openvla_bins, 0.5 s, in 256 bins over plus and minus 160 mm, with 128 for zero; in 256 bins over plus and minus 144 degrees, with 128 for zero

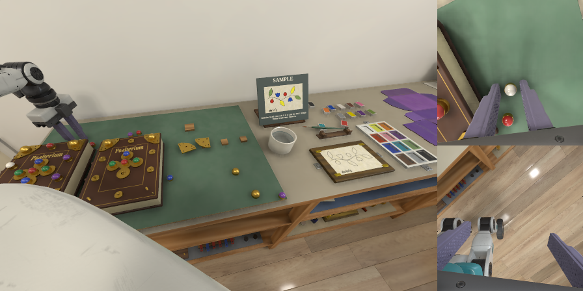R 385 131 126, 0 69 72, 80 44 -42, 128. L -544 -19 649, 0 70 72, 5 -72 70, 33. Base. Head 27 46. Camera 476, 0 -69 -72

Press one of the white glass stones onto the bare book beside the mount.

128 128 128 128 128 128 255 128 128 128 128 128 128 0 128 128 128 128 128
